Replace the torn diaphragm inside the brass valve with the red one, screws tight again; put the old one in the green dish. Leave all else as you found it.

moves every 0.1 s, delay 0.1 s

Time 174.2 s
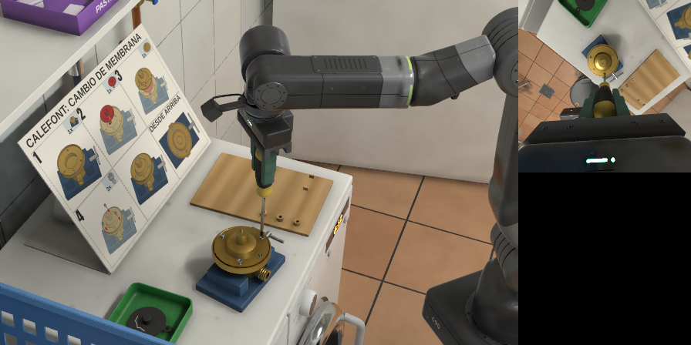C541 R503729515500600500441500581029e594661506

R501499500500441500500
R501499500500441500500
R501499499500441500500
R501500500500440500500
R502500500500440499500
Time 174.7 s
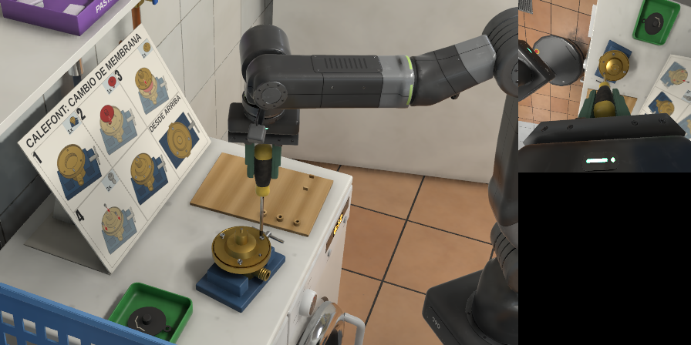C541 R502729515500600500402500482029e594661506

R502499500500441499500
R501499500500441500500
R501499500500441500500
R501499500500441500500
R501499499500441500500
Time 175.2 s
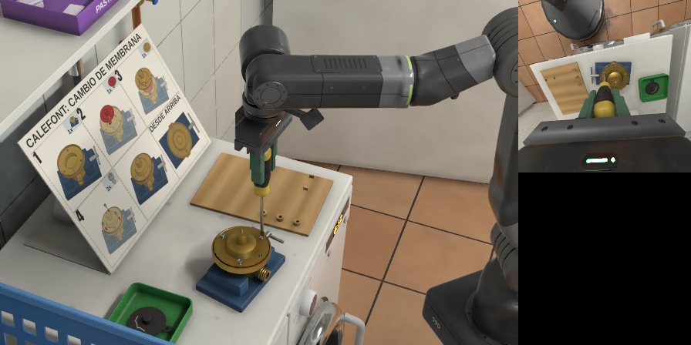C541 R503729516500600500473500404029e594661506

R501499499500441500500
R501499500500440500500
R501499500500440500500
R501500500500441500500
R501499500500441500500
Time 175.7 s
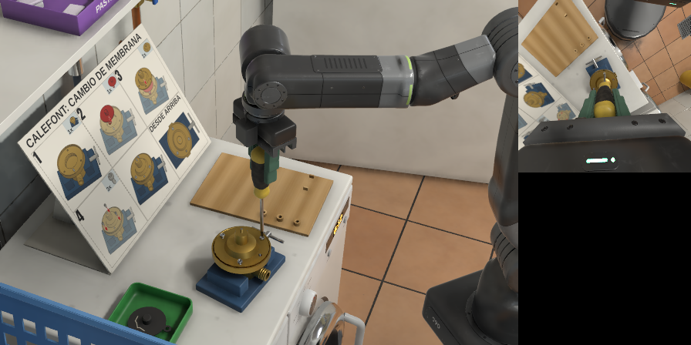C541 R503729515500600500575500434029e594661506

R501499500500441500500
R501499500500441500500
R501499500500440500500
R501500500500444500500
R501503500500466501500
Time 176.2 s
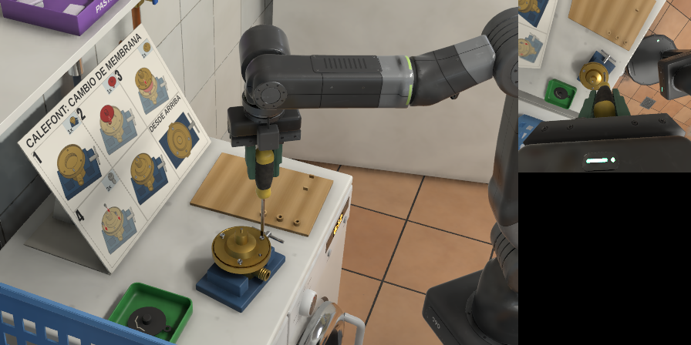C541 R503729516500600500593500538029e594661506

R501506500500492501500
R501504499500523500500
R500502499500547500500
R500502499500558500500
R501502500500560500500
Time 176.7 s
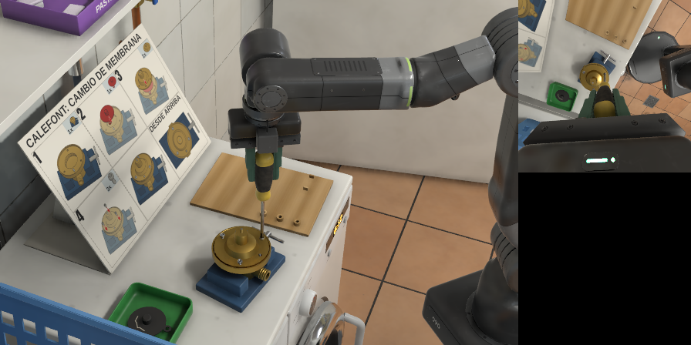C541 R503730515500600501600500491029e594661506

R501502500500560500500
R501502500500560500500
R501502499500560500500
R501502499500560500500
R501502500499560500500
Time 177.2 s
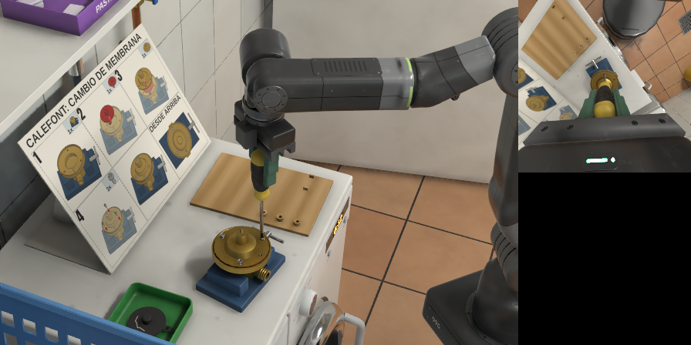C541 R503730515500600501535501406029e594661506

R501502500499560500500
R501502499499560500500
R500502499500560500500
R500502499500560500500
R500502500499560500500
